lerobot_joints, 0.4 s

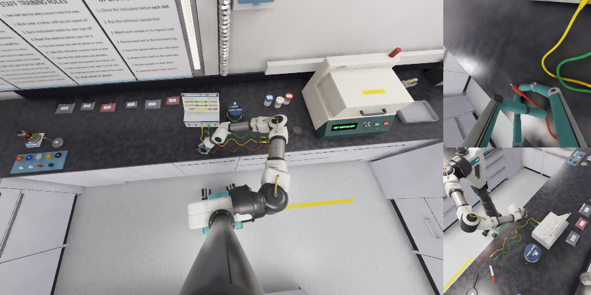R joints 81 30 -117 94 -85 25 -26, 464 101 16, 7 58 -81, -11 -80 -58, 39, tips 0 54 155, 9 6 199, -11 7 199. Torso joints 459. Base. Camera 35 -16 1108, 36 -5 -93, -16 -99 0
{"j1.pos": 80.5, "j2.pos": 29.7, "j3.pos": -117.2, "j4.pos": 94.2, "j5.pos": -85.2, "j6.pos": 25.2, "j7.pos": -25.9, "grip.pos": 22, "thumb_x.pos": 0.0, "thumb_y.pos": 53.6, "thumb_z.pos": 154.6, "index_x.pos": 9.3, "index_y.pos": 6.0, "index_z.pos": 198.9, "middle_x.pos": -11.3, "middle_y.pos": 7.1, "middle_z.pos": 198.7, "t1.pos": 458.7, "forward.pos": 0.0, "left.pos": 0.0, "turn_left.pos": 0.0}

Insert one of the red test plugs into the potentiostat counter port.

{"j1.pos": 85.1, "j2.pos": 29.0, "j3.pos": -114.9, "j4.pos": 103.0, "j5.pos": -115.9, "j6.pos": 29.3, "j7.pos": 21.5, "grip.pos": 14, "thumb_x.pos": 0.0, "thumb_y.pos": 53.7, "thumb_z.pos": 154.5, "index_x.pos": 0.7, "index_y.pos": 5.3, "index_z.pos": 196.4, "middle_x.pos": -3.8, "middle_y.pos": 6.7, "middle_z.pos": 196.7, "t1.pos": 458.7, "forward.pos": 0.1, "left.pos": -0.1, "turn_left.pos": 0.0}
